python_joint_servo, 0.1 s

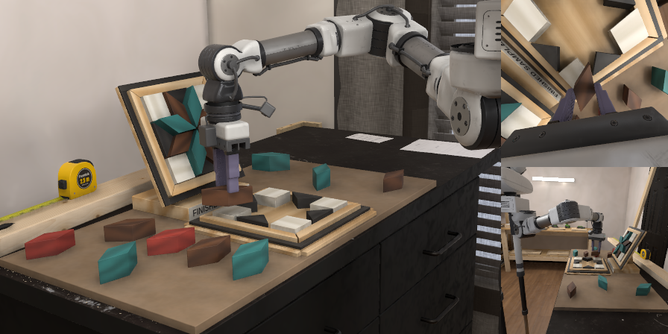R joints 42 108 -91 110 -74 83 2, 688 113 107, 0 0 -100, -91 42 0, 37. Torso joints 688. Base. Camera -95 1076 460, 58 -77 -25, -80 -59 -4
arm.servo_j([0.734, 1.880, -1.586, 1.927, -1.283, 1.454, 0.041])
arm.gripper.move(0.037)
torso.move(0.688)
base.move(0.000, 0.000, 0.000)

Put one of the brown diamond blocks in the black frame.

arm.servo_j([0.863, 1.885, -1.594, 1.992, -1.288, 1.427, 0.138])
arm.gripper.move(0.029)
